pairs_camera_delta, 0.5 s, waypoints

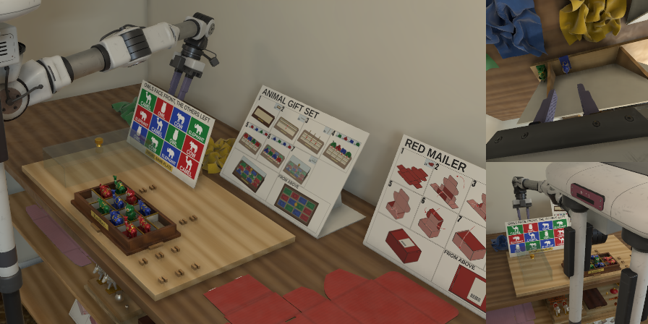R -206 -211 2004, -36 92 17, 63 37 -68, 40. Base. Camera 913, 5 -89 -44

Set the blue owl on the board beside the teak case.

position x=-50 y=+153 z=+39 rotation rx=-3.2 ry=-5.7 rz=+1.5 | base forward=+0 left=+0 turn_left=+0.0
